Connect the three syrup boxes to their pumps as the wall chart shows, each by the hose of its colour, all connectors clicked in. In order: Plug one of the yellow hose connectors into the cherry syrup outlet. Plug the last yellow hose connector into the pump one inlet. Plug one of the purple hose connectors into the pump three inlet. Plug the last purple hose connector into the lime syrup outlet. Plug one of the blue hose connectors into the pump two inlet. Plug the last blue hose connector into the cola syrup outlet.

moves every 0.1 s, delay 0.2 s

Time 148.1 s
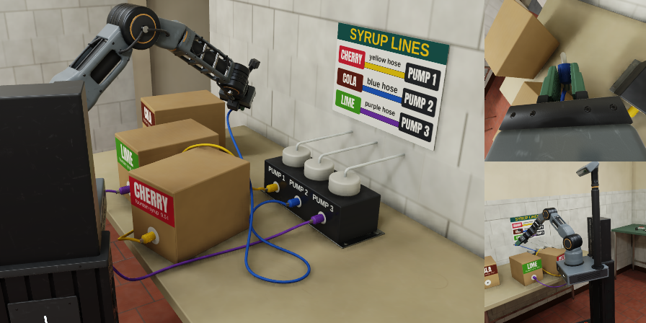C524 R494625654508560579593525472020e436552566

R441500534498511500500
R439499529498510499500
R436501522498509499500
R434502516498509499500
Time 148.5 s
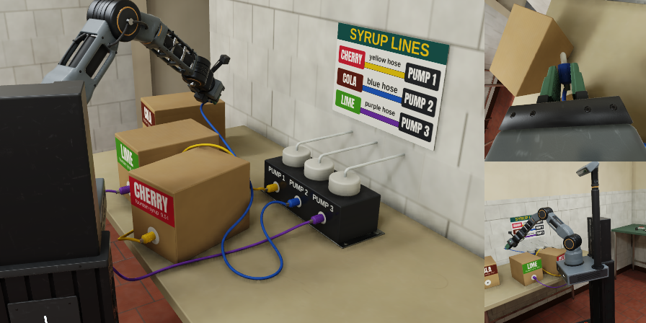C524 R471626671521563575587524456020e422549573

R436504510498508498500
R441505505499508497500
R441509500499508497500
R438513497499509497500
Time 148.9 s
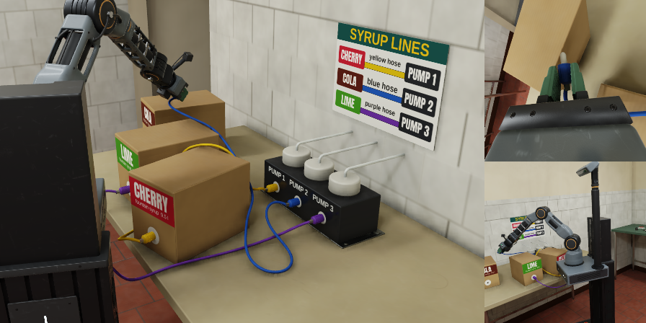C524 R444627678532564570581520445020e408547576

R437521497500510497500
R440529499500512497500
R451541505500514499500
R463552513501515501500
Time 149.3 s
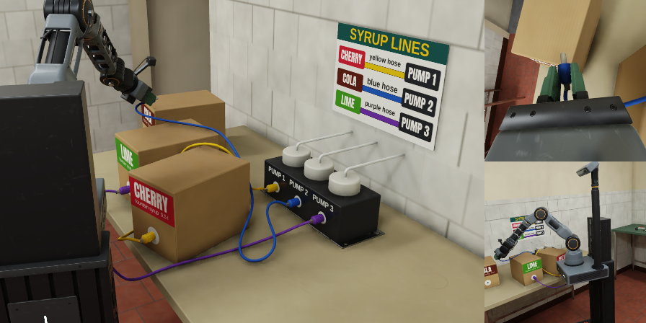C524 R421632678543563565575516436020e397548579

R476559520503515503500
R487560525505514505500
R496554526506512506500
R501546525507510506500
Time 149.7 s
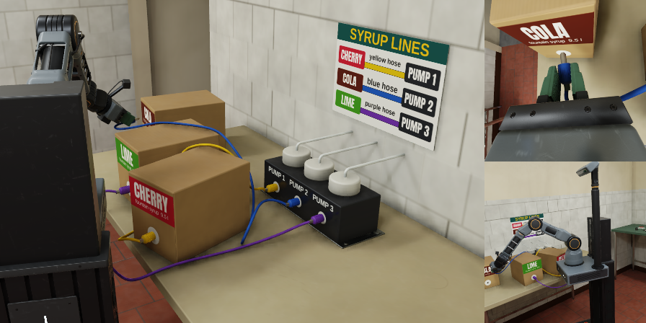C524 R404656684557562555557519420020e385572596

R503534522506507505500
R504524517505505504500
R505515513505503503500
R504510509504502502500
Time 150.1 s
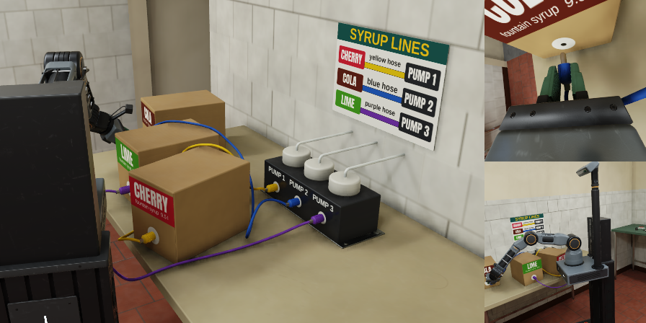C524 R404673693559561552545528415020e384589601

R502506505
R501503502
hold
hold
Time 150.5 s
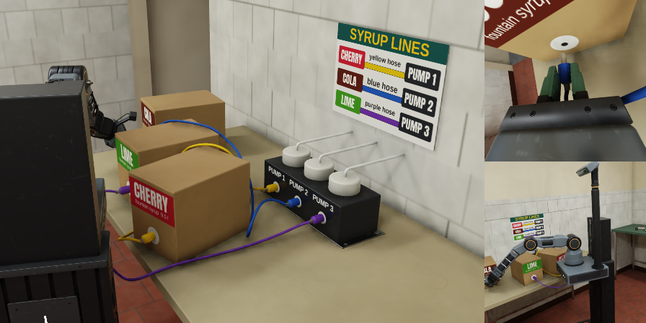C524 R406678697559561553541534415020e385597603

R501500500501501500500
R505500500502502499500
R508500500502502498500
R508500501
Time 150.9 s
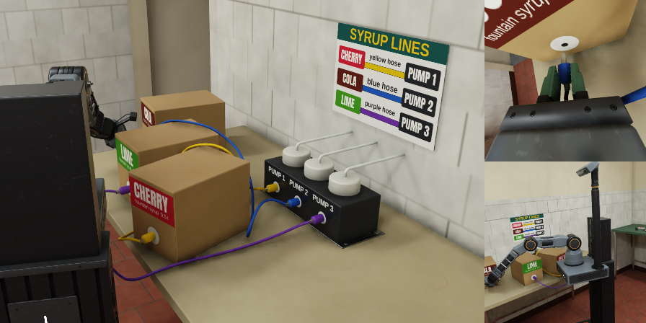C524 R406678697560560553541534415020e385597603

R506500502
R505500502
R505500502
R505500503
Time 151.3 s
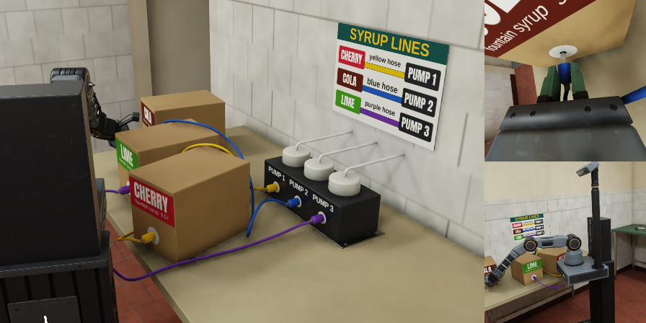C524 R410678698561558553540535415020e386599603

R505500503
hold
hold
hold
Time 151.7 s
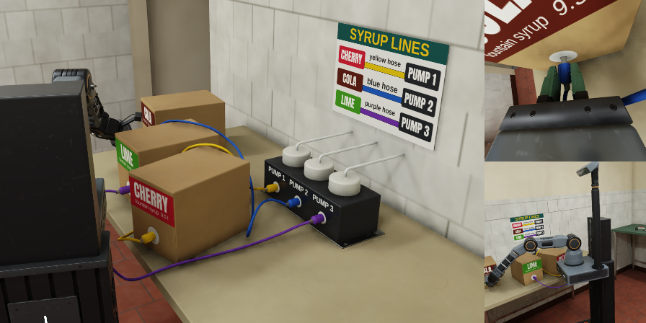C524 R411678698561558553540535415020e387599603

R504500503
R508500504
R510500505
R510500505
R510500506
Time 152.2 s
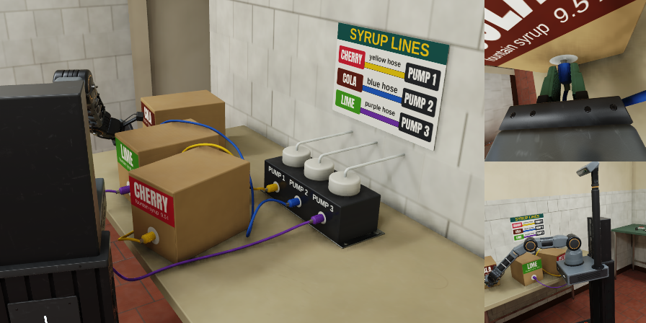C524 R413678699561559553540535415020e388600603

R512500506
R511500505
hold
R507499503501501499500
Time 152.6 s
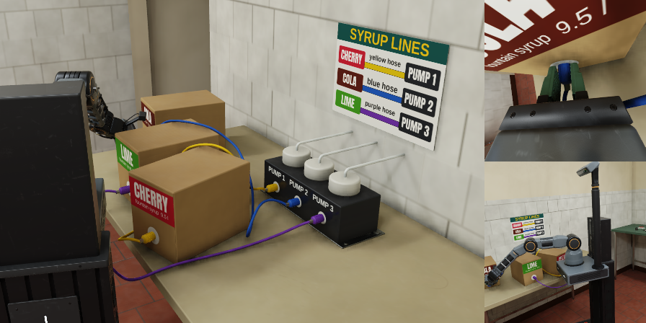C524 R414678700561559553540535415020e389601603

R504499502
R502499500
R501499500
R501500500
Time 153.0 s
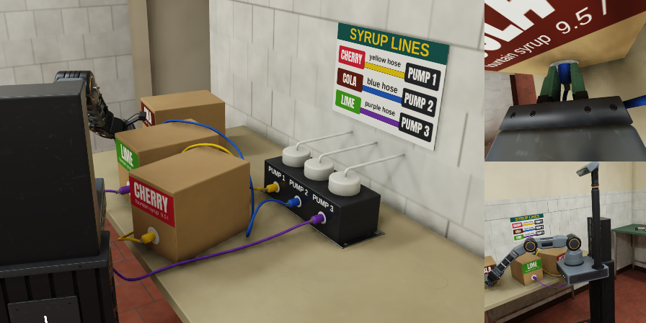C524 R414678700561559553540535415020e389601603

R500500500
hold
hold
R500500500500500500516
hold
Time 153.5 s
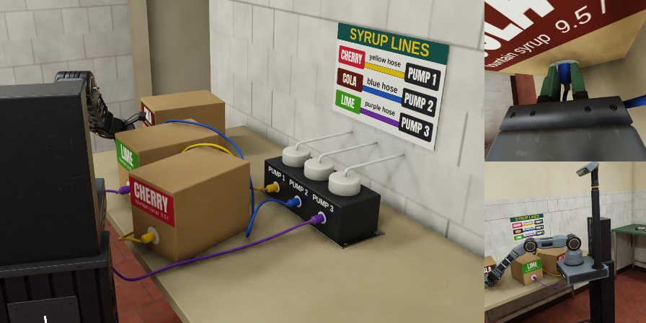C524 R414678700561558553540535415020e389601603

hold
hold
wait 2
R501500500
hold
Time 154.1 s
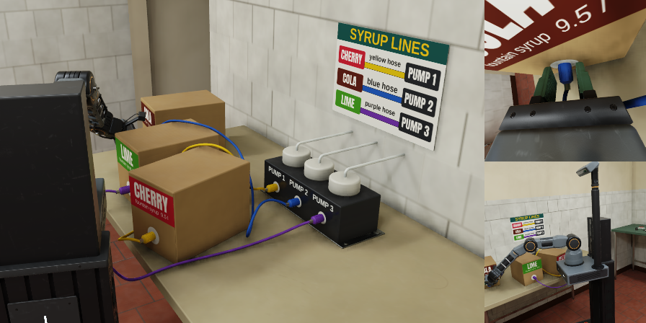C524 R414678700561558553540535415036e389601603

R501497499
R499493496
R498488493
R496483491
R493476488500501500500
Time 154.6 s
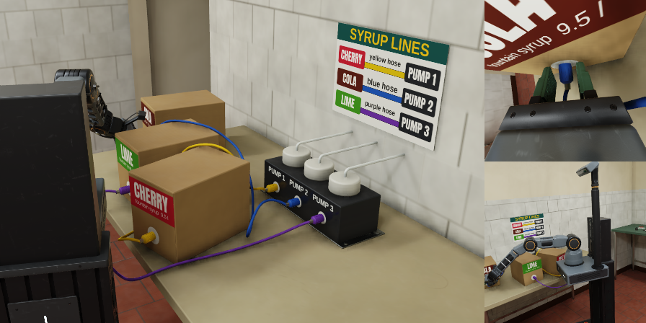C524 R414677699561558553540535415036e389599603

R490467485499502500500
R488458484499502500500
R486450485500502500500
R485449486500502500524
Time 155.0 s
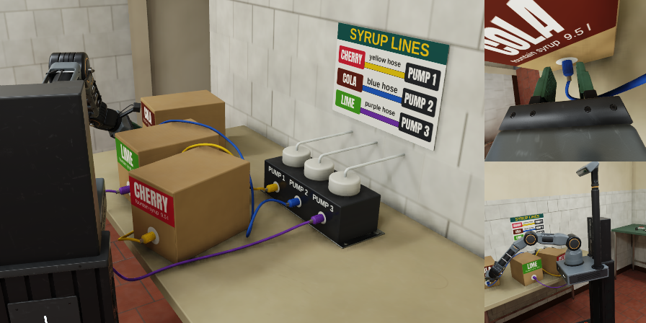C524 R411666694562558552539535415036e387586601

R486451488500501500500
R487457490500499500500
R489464492
R491471493499499500500
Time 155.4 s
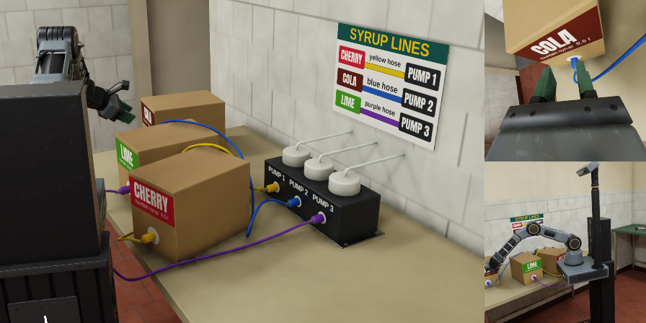C524 R404643688563558552538535415036e384565592

R493478495
R496485496500499500500
hold
hold
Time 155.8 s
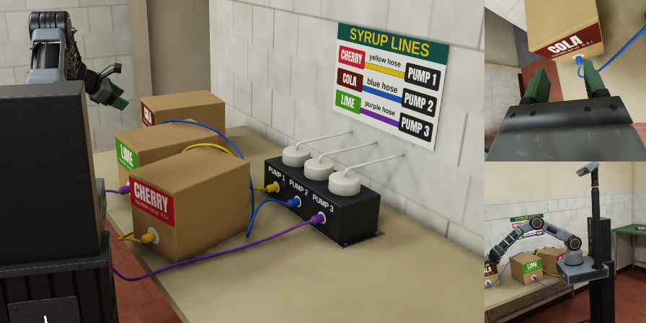C524 R400632685562559552540534415060e383559588

hold
hold
hold
hold
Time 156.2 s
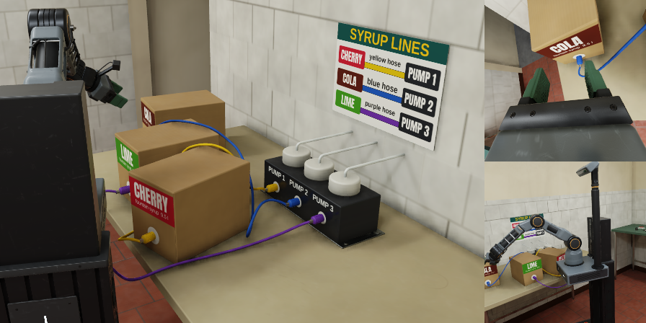C524 R400631685562558553540535415060e383558587

hold
hold
hold
hold
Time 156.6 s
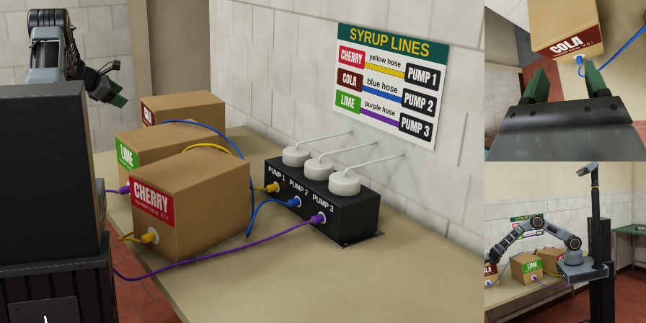C524 R400631685562558553540535415060e383558587

hold
hold
hold
hold
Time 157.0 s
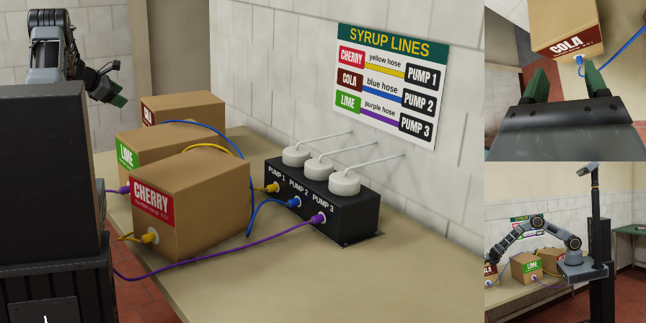C524 R400631685562558553540535415060e383558587

done
